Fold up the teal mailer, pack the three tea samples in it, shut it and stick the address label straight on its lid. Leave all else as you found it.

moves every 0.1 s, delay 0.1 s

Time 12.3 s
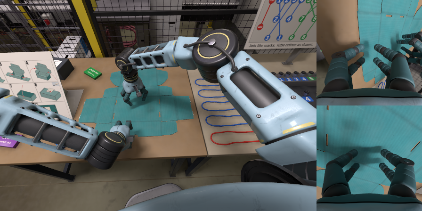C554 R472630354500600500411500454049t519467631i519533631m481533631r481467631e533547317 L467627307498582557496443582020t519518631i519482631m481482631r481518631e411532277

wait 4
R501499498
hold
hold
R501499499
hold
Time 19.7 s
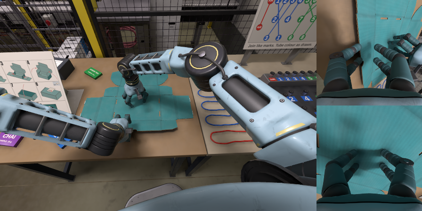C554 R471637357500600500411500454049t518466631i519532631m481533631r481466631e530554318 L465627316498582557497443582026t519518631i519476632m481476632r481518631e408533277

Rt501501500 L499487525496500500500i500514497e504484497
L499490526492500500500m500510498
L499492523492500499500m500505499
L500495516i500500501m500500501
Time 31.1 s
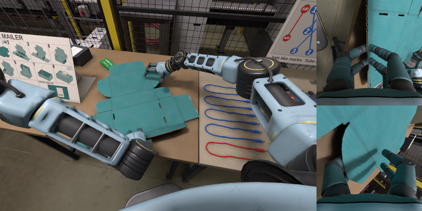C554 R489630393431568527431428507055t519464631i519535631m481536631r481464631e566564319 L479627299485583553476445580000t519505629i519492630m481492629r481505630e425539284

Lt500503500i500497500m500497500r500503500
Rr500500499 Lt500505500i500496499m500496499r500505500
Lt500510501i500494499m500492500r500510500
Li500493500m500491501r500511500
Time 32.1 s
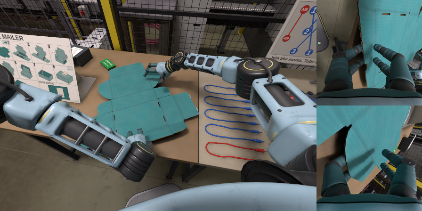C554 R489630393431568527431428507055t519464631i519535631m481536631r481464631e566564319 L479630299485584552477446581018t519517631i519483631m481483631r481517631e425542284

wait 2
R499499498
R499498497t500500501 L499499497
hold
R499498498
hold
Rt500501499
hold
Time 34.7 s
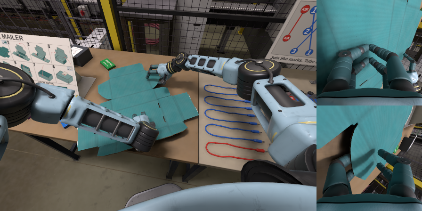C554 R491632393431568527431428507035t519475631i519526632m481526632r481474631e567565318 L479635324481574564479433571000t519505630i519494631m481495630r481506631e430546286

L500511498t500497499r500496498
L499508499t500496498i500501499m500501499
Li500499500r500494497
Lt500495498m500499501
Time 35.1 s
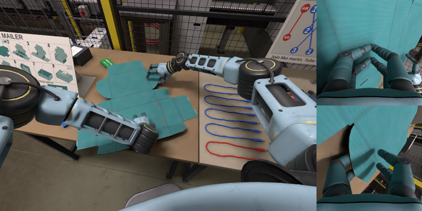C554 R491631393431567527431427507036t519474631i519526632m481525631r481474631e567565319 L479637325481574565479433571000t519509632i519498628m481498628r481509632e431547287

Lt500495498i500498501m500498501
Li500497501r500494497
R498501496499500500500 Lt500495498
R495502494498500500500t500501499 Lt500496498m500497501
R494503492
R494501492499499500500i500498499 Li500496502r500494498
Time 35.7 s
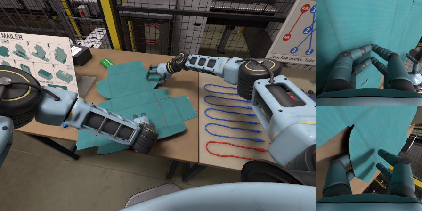C554 R490631392431567526432427507036t519474631i519526632m481525631r481474631e567565319 L479637324481574565479433571000t519509632i519498627m481499627r481510631e431547287

R497497493503495499500t500505499i500492498m500494499r500506499
R500493494506491498500t500511498i500484495m500486496r500515496
R501490494509486496500t500519494i500473489m500474490r500527489 Lt500497499m500496502
R502488493511484496500t500520492i500472487m500472487r500529486 Li500495502r500495498
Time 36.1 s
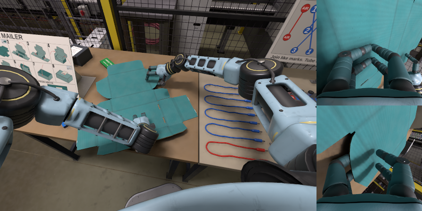C554 R489631390430567524431428502026t519477630i519520630m481520630r481479630e568564319 L479637324481574564479433571000t519510631i519498627m481499627r481510631e431547286

R503487494513482495500t500495503i500510504m500509504r500491504
R503487493513481495500t500490504i500520508m500514506r500484506
R503487492513481496500t500489504i500524508m500517506r500482506
R504487492513481497500i500510503m500508502r500490502
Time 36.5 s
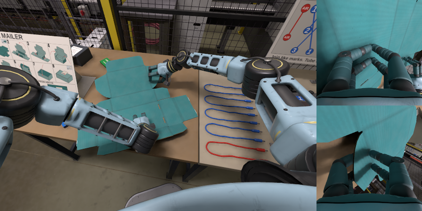C554 R490627388429568520430433477016t519480631i519512628m481515629r481484630e570563318 L479637324482574564479433571000t519510632i519498627m481499627r481510631e431547286

R505487492513481497500i500502501m500501500r500495501
R504488491513481497500i500499500r500500499 Lt500497499i500494502
R504487491513481497500t500509497i500490497m500488496r500514496 Lm500495502
R504487491514481498500t500517494i500480492m500478492r500526491
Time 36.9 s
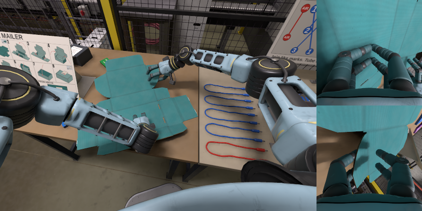C554 R491623385427567514436441451031t519475632i519522631m481523631r481473632e573563318 L479637324482574564479433571000t519510632i519498626m481499627r481510631e431547286

R504487491514481498500t500521491i500472487m500472487r500533486 Lt500498499
R505488489513481498500t500512495i500483492m500484492r500522491 Lr500496498
R505487487513480499500t500503500i500496500m500496500r500508498e506494499
R506488486513480500500t500499502i500501502m500502503r500503500e507496498
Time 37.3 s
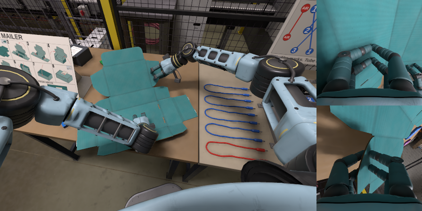C554 R493619382426567509448453429000t519490627i519505625m481504624r481490627e576562317 L479637324481574564479433571000t519510631i519498626m481499626r481510631e431547286

R507488485513480500500t500497502i500503502m500505504r500501501
R507488485513480500500t500496502i500504502m500507504r500500501
R508488484512480500500i500506503m500507503r500499501
R508487482512480501500t500498501i500506502m500506502 Lm500495502
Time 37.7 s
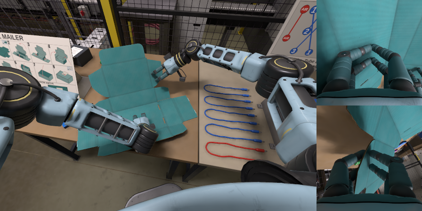C554 R496616378425566502467465412005t519487629i519508627m481507628r481486630e580561316 L479638324482575564479433572000t519510631i519498626m481498626r481510631e431548286

R508487481511480502500t500498501i500506502m500505502r500501500
R508487480511479503500m500504501r500501499
R509488477512480503500t500498500i500503501
R510491474514481503500t500495501i500506501m500507501r500498500
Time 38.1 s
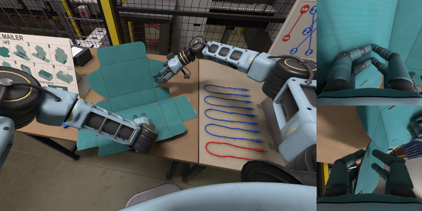C554 R499611371424565493490478403014t519484631i519514630m481513630r481482631e584561314 L479638324482575564479433572000t519510631i519498626m481498626r481510631e431548286

R511492471515482503500i500506501r500498500
R510494474513485502500
R506497483508490501500t500499500
Rr500503499
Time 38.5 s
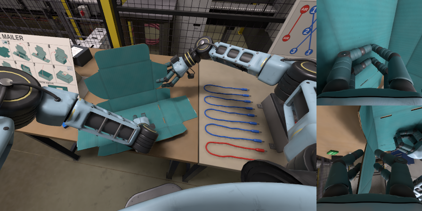C554 R503608363424564488512496401024t519480631i519520631m481519631r481476632e591560310 L479638325482575564479433572000t519510631i519498626m481498626r481510631e431548286

Rm500501500r500504499
Rr500505499
R499499499500500500500r500506499 L499500499500500500500
hold
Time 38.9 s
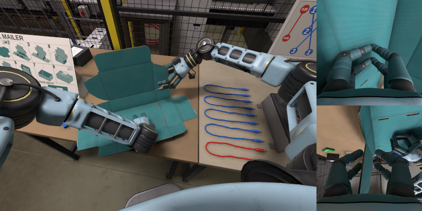C554 R503608361425564487516498401025t519479631i519521631m481520631r481476632e592560309 L479638325482575564479433572000t519510631i519498626m481498626r481510631e431548286

Rr500506499 Lm500495502
Rr500506499 Lt500498499
Lt500498499
R500500498r500506498 Lt500498499
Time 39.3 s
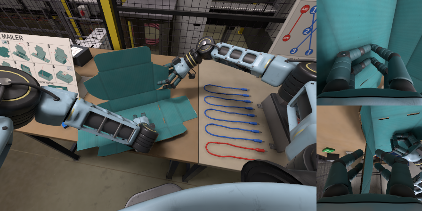C554 R503608361424564487516498401025t519479631i519521631m481521631r481478631e593560309 L479638324482575564479433572000t519509631i519496627m481496627r481509631e431548286

R500500496502499500500 L500504498m500497502
R502500492504496500500 L500506498i500497502
R505500484509492501500
R509500476513488502500r500503499 L500505499500500500500
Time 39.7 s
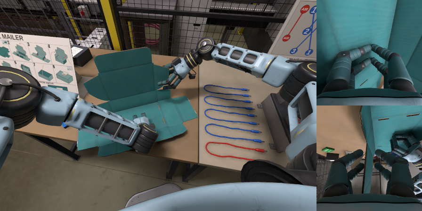C554 R504608360425564487517500401025t519479631i519521631m481521631r481481630e594560309 L479638324481574564479433571000t519509631i519497626m481497626r481509631e431548286

R511503470516486503500
R512506468517485503500r500502500
R512509469517485503500
R512511470517484503500
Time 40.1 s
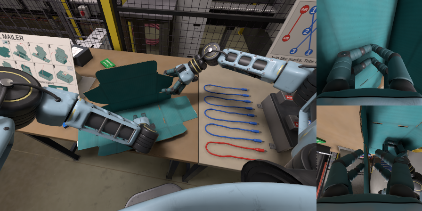C554 R508609351425564487531518407025t519479631i519521631m481521631r481481630e601560303 L479638325482575564479433572000t519510631i519498626m481498626r481510631e431548287

R511514472517484503500r500502500
R510516473517484503500r500502500
R510518475517485503500 Li500495502
R509519478517485503500
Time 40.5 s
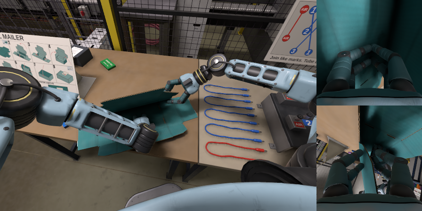C554 R512613342424564487546538420025t519479631i519521631m481521631r481479631e607561297 L479638325482575564479433572000t519510631i519498626m481498626r481510631e431548287

R507517482515487502500
R505514487512489502500
R502510492
R500504497502498500500t500499500i500501500m500501500r500507498 Lm500495502
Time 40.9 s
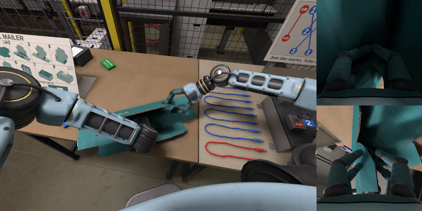C554 R514619335424564487556554437025t519479631i519521631m481521631r481475632e610561293 L479638325482575564479433572000t519510631i519498626m481498626r481510631e431548287

R497496503495504498500r500509498 Li500494502
R495489509489509497500t500499500
R493484514485512497500t500499500i500501500m500501500r500509498 Lr500497499
R492482517484513497500t500498500i500502500m500502500r500506498
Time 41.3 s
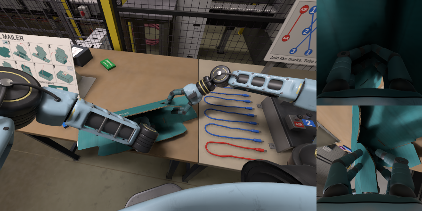C554 R514619336424564487555551434026t519479631i519521631m481521631r481477632e609561294 L479638325482575564479433572000t519510631i519498626m481498626r481510631e431548287

R491483519484513497500
R490484521485513497500t500498500i500502500m500502500r500497500 Li500495503
R489486523485514497500i500502500r500494501
R489487523485514498500t500497500i500503500m500503500r500492501
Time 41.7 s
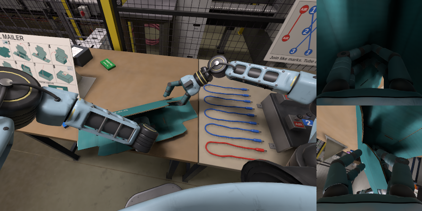C554 R511613342425564486545535418030t519477631i519523631m481523631r481482630e606561298 L479638325482575564479433572000t519510631i519498626m481498626r481510631e431548287

R489489523485514498500t500498500r500494501
R489491523485513497500t500497500i500503500m500503500r500494501e483496517
R488494525485513497500
R488496525485514497500t500498500i500502500m500502500r500496500
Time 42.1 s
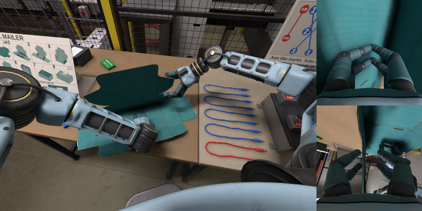C554 R508609350424564486532517407036t519474631i519526631m481526631r481473631e601561303 L479638325482575564479434572000t519510631i519498626m481498626r481510631e431548287

R488498525485514497500
R494499524486513497500r500499500
R516497519490509498500r500502500
R539496512
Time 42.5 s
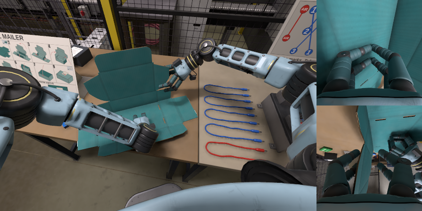C554 R504608359425564486516498401039t519472631i519528631m481528631r481469631e594560309 L479638325482575564479434572000t519510631i519498626m481498626r481510631e431548287

R552496505
R549498502
R532499500
hold
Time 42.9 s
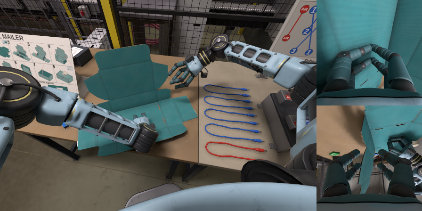C554 R519607363425564487512494401039t519472631i519528631m481528631r481471631e599559305 L479638325482575564479433572000t519510631i519498626m481498626r481510631e431548287

hold
hold
Li500494503
hold
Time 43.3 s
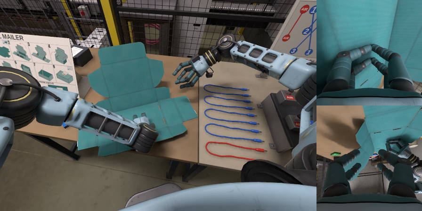C554 R523607363425564487512494401039t519472631i519528631m481528631r481471631e600559304 L479638325482575564479434572000t519510631i519498626m481498626r481510631e431548287

hold
R499500500
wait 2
R499500500
R499500501 L498505500 B499499501
R497500502 L497505502501500500500t500498500 B497497502
R496500503 L495505504 B494495503
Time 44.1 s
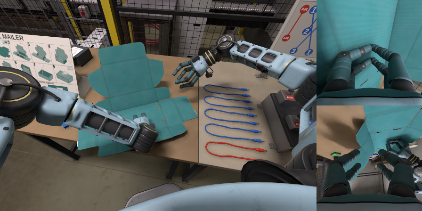C554 R522607363425564487512494401039t519472631i519528631m481528631r481471631e600559304 L479638325482575564479434572000t519510631i519498626m481498626r481510631e431548287

R495500504500501500500 L493505506501501500500 B492493504
R495499505 L493505506t500498499r500496499 B492492505
R495499505 L494505505 B493493504
R495500504501501500500 L495505504 B494495503
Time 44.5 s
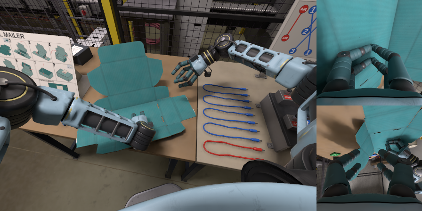C554 R521607365425564487512494401039t519472631i519528631m481528631r481471631e598560306 L477638327482574564480433572000t519510631i519498626m481498626r481510631e429547286

R496500502
Lr500496498
hold
hold
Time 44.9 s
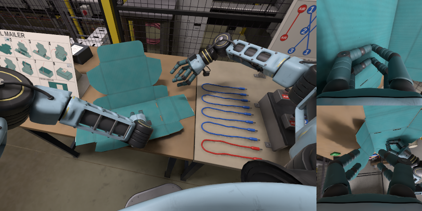C554 R520607366425564488511494401039t519472631i519528631m481528631r481471631e597560306 L476638329483574564480433572000t519510631i519498626m481498626r481510631e428547286

hold
R500500494502499497500 L499488500500500500500t500502500i500490503m500492503r500500499
R500500489503499494500 L499477501500499500500t500513501i500477505m500478505r500512501
R500501483505498491500 L497475502497494497500t500525501i500463504m500467504r500524501
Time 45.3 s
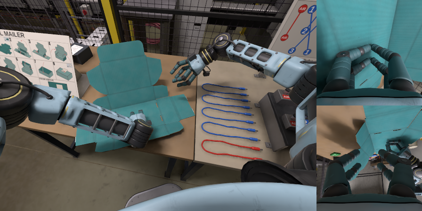C554 R520607365426566488511495401039t519472631i519528631m481528631r481471631e598559306 L476636328483575564480434572002t519511631i519493628m481494628r481510630e428547285

R500501479506497489500 L495483501494488494500t500532500i500463502m500464502r500533501
R500502479507497488500 L494491503491484491500t500525499m500473500r500527500
R500502480507497487500 L493495504490483490500t500514499i500487499m500485499
R500503480506497487500 L493496504489483490500t500504499r500507499e493500498
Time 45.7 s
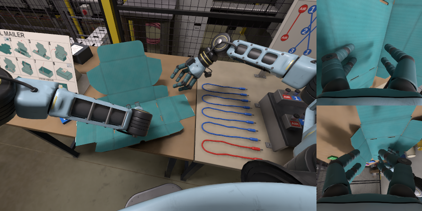C554 R520608359435576492514501401039t519472631i519528631m481528631r481471631e601557303 L475631329480581555465441573069t519544632i519458631m481458631r481541632e424543285

R500503479506496487500 L493496504490482490500i500497500m500499500e493501498
R500503478507496488500 L493495504490482490500t500499500i500500501
R499503476507496488500 L493495504490482490500t500499500r500499500
R498504475507497488500 L492495504489482490500i500502500m500501500
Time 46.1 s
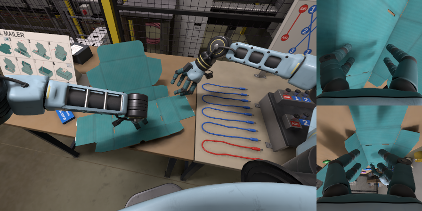C554 R521610352448585496518507402039t519472631i519528631m481528631r481471631e604554301 L472629330480589540443456570075t519545631i519454631m481455631r481545631e421544283

R496504475506497488500 L492495504489482490500t500499500
R494505475506497488500 L491495504489482490500
R493505475507498489500 L491496505490483490500t500499500m500501500
R491506473507499491500 L491497505490483490500t500499500i500501500
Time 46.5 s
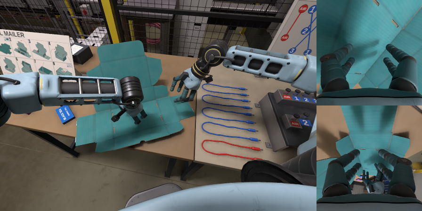C554 R520612343460592502523512403039t519472631i519528631m481528631r481471631e605553300 L470628332484596524425473560072t519544631i519456631m481456631r481544631e418546282

R489507472507500493500 L491498505490483490500r500499500
R487508469506501494500 L491499504490482490500
R485508467507501494500 L491500504490482490500
R483509466507501494500 L491501504491481491500
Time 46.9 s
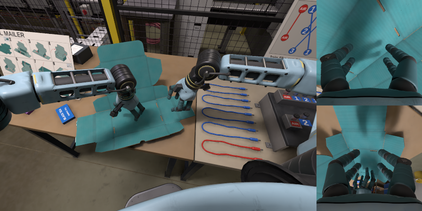C554 R517614334469594510524518405039t519472631i519528631m481528631r481472631e605553300 L467627334493599509411489544071t519543631i519457631m481456631r481544631e415549282

R483509465507501494500e486502513 L492502504493481493500
R483509465507501494500e482502516 L493503504496480495500
R484509465507501494500 L493504504498479498500
R484510465507501494500 L493506503499478499500
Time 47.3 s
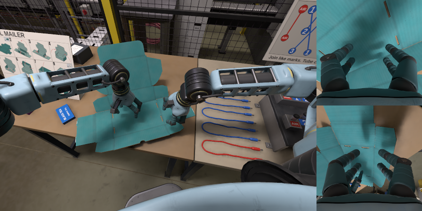C554 R511618322476595519524525406039t519472631i519528631m481528631r481472631e601554304 L465629335500600500403500522071t519543631i519457631m481456631r481544631e414552281

R483510466507501494500 L493507504500477500500
R483512467507501494500 L492508504501477500500
R483515470507501494500 L491510505501477500500
R485520474507501495500 L491511505500477500500
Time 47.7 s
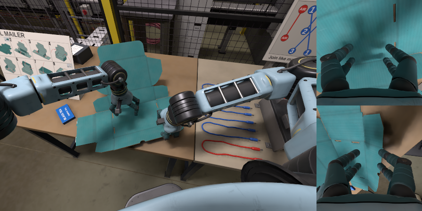C554 R506622311483595528525531408039t519472631i519528631m481528631r481472631e590558311 L462631337500600500400500495071t519543631i519457631m481456631r481544631e414553281

R486524479508500496500e462518514 L492511505500478500500
R488524485508500498500e467517509 L494513503500485500500
R490521489507500499500 L497516501
R493517498505500499500 L499517499
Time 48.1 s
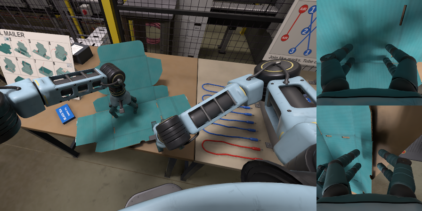C554 R502630305488592537526539411039t519472631i519528631m481528631r481472631e577564316 L460636339500600499404500472071t519543631i519457631m481456631r481544631e415556281

R494514507503500500500 L500515499
R494508517502500500500 Lr500499500
R493502522 L499513498t500499500
R494490521 Li500500501m500501501r500498500
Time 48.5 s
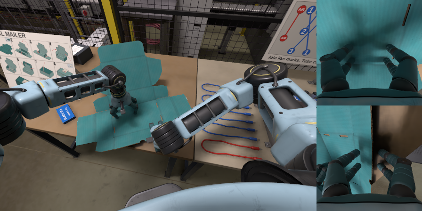C554 R499634309488591540526542413039t519472631i519528631m481528631r481472631e572567318 L459637340500600500404500471071t518544631i519457630m481457630r481544631e416558283

R495480517 L499513498
R495474518497500499500 Lt500498501r500497501
R493474522492500498500 L499513498500500500500
R491479528487500496500e500479504 Li500500501
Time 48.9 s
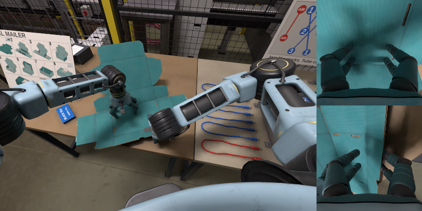C554 R497628315489592539526540412040t519472631i519528631m481528631r481472631e574563319 L459637340500600500404500471071t518544631i519457631m481456631r481544631e416558283

R490484533484500495500e496482504 Lt500498501r500497501
R488491536482500495500e491490504 Lt500497501
R488497538481500495500i500497499m500497499e486497504 Lm500502501r500496501
R488505537482500496500i500495499m500495499
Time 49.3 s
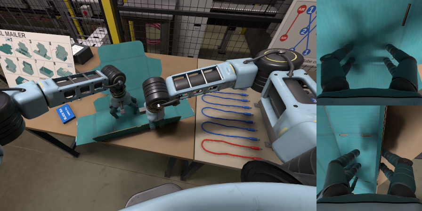C554 R494623325495598520528521406043t519472631i519532632m481532632r481472631e572558320 L459637340500600500404500471071t518544631i519457631m481456631r481544631e416557283

R489511535485500496500i500494499m500494499
R490516531489500497500i500493499m500493499
R492520526492500498500i500492499m500492499 Li500500502
R494521521
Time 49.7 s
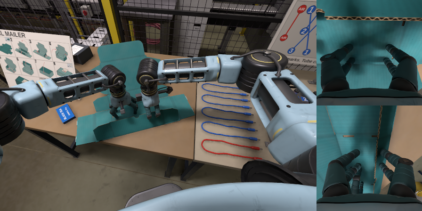C554 R491627336500600502529502404043t519472631i519532632m481532631r481472631e565559321 L459637340500600500404500471071t518544631i519457631m481456631r481544631e416557283

R495521516i500492498m500492498 Lt500497501m500503501r500496500
R496521513i500490498m500490498 Li500501501r500496500
R497522511i500487499 Lm500502500
R498520509i500485499m500486499 Lt501494500i500507500m500507500r500493500
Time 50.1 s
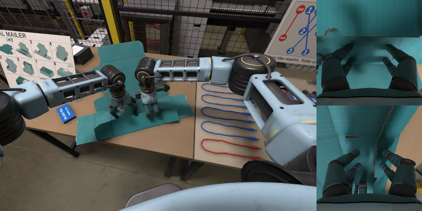C554 R489631341500600498529498404047t519472631i519535630m481535630r481472631e560562322 L459637341500600501404500471071t518543631i519457632m481457632r481542631e415558284

R499517506i500483499m500483499 Lt501490499i500514499m500513499r500488499
R501505500506501501500i500481499m500482499 Lt501488499i500516499m500515499r500486499
R503491492508501502500i500480499m500481499 Lt500492500i500512499m500511499r500491500
R506481480512501503500i500480499m500481499 Lt500497500i500507500m500505500r500496500
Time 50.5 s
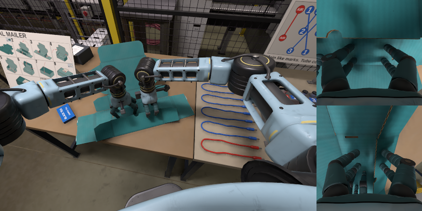C554 R489630340501600498529498404044t519472631i519532630m481532630r481472631e560562322 L459637341500600501404500471062t519538630i519460631m481463631r481537631e416558284

R509475470514500504500 Lt500500501i500503500m500501500r500499500
R513473462513500504500 Lt500501501i500501501m500499501r500500501
R515475462510500503500i500496500m500496500 Lt500502501i500500501m500498501r500502501
R511484473506500502500i500501500m500502501 Li500499501m500497501
